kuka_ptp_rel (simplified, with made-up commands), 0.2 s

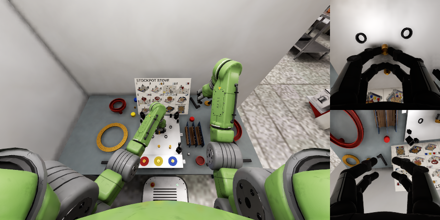R joints 4 -17 89 59 117 151 27, 528 -230 320, 28 -2 -96, 7 100 0, 30, tips 18 -23 146, 18 23 147, -18 23 147, -18 -23 147. L joints -22 -17 71 36 35 -109 -40, 466 41 55, 0 0 -100, 12 99 0, 8, tips 19 11 146, 18 -13 146, -18 -4 143, -18 6 143. Torso joints 807. Base. Head 0 55. Camera 106 0 823, 57 0 -82, 0 -100 0

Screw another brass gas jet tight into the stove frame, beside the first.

R: PTP_REL {A1 -0.06, A2 -0.08, A3 0.07, A4 0.04, A5 -0.06, A6 0.03, A7 0.01}
R: GRIP(30.0)
L: PTP_REL {A1 -1.06, A2 0.37, A3 -2.07, A4 2.66, A5 0.68, A6 -1.35, A7 -22.20}
L: GRIP(0.0)
